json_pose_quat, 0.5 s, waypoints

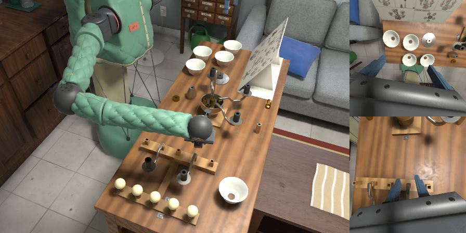R 806 -488 136, -18 43 -89, 92 39 0, 36. L 588 238 353, 0 0 -100, 0 -100 0, 110. Camera 1130 -1229 1101, -36 60 -72, 85 52 1
{"right": {"position": [0.806, -0.488, 0.136], "rotation": [0.199, -0.536, -0.810, -0.132], "gripper": 0.036}, "left": {"position": [0.588, 0.238, 0.353], "rotation": [0.001, -1.000, 0.000, 0.000], "gripper": 0.110}}

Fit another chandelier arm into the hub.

{"right": {"position": [0.808, -0.534, 0.114], "rotation": [0.185, -0.627, -0.741, -0.155]}, "left": {"position": [0.589, 0.239, 0.354], "rotation": [0.000, -1.000, 0.000, 0.000]}}
